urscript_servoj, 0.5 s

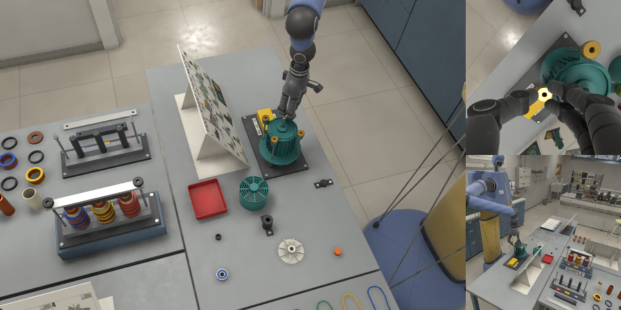R joints 93 64 -114 121 -70 -10 104, 582 -394 196, 1 1 -100, 76 65 2, 10, tips 0 -19 176, 15 15 178, -15 13 177. Torso joints 895. Base. Camera 1033 484 1357, -15 -54 -83, -96 27 0
servoj([1.6263, 1.1180, -1.9944, 2.1181, -1.2188, -0.1805, 1.8205])
rq_move(238)
set_thumb([0.000, -0.019, 0.176])
set_index([0.015, 0.015, 0.178])
set_middle([-0.015, 0.013, 0.177])
set_torso([0.895])
set_base([0.000, 0.000, 0.0000])

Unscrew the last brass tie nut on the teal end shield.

servoj([1.6570, 1.1098, -2.0287, 2.1029, -1.2073, -0.1443, 0.8515])
rq_move(255)
set_thumb([0.000, -0.007, 0.172])
set_index([0.015, 0.005, 0.174])
set_middle([-0.015, 0.007, 0.175])
set_torso([0.893])
